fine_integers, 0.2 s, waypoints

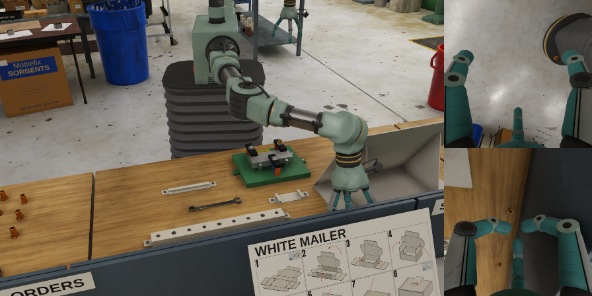R 370 -778 107, 12 -22 -97, -12 -97 21, 22, tips 0 -20 133, 18 4 132, -17 10 133. L 375 478 234, 0 0 -100, 0 -100 0, 142, tips 0 82 147, 71 -41 147, -71 -41 147. Base. Camera 60 -1544 788, -2 86 -52, 100 1 -3
37036,-77823,10707,29132,-1533,1973,2241,0,-1985,13306,1768,352,13222,-1714,980,13279,37491,47839,23367,31384,-1,-9,14210,0,8200,14657,7109,-4104,14653,-7108,-4103,14654,0,0,0

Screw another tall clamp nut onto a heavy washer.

36797,-78421,10198,29388,-1907,1630,2537,0,-1889,13307,2080,1348,13424,-1726,978,13273,37527,47674,23430,31411,6,-1,14210,0,8201,14657,7110,-4104,14653,-7110,-4104,14653,20,-36,7
